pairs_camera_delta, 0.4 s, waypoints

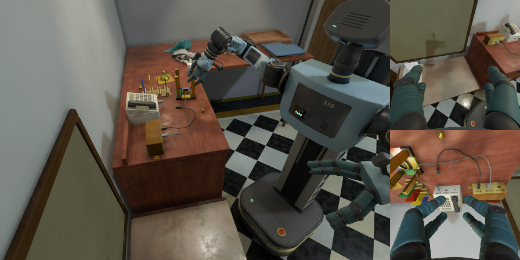R -10 -242 966, -53 59 61, 2 73 -68, 31, tips 19 -24 131, 19 23 131, -19 24 131, -19 -24 131. L 297 142 470, -81 35 47, 10 -71 70, 112, tips 19 66 131, 19 -66 131, -19 -66 131, -19 66 131. Base. Camera 715, -2 -74 -67

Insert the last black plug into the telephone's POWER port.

R: position x=-5 y=-8 z=+104 rotation rx=+3.3 ry=+5.9 rz=+4.8 grip=+1 index index_x=+0 index_y=+0 index_z=+0 middle middle_x=+0 middle_y=+0 middle_z=+0 ring ring_x=+0 ring_y=+0 ring_z=+0 | L: position x=+0 y=+0 z=+0 | base forward=+0 left=+0 turn_left=+0.0
